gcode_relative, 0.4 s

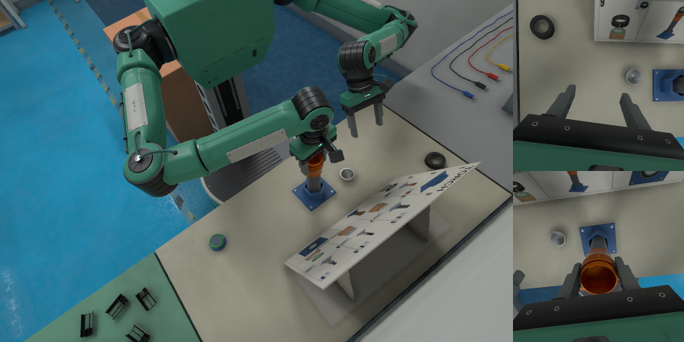R 574 -13 160, 0 1 -100, 12 -99 -1, 52. L 543 199 120, 42 -5 -91, -11 -99 0, 73. Base. Camera 946 -290 868, -52 17 -84, 51 85 -15

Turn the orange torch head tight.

T1 G91 G1 X-0.5 Y0.1 Z-0.3 A-0.2 B0.2 C-46.0 S43.9
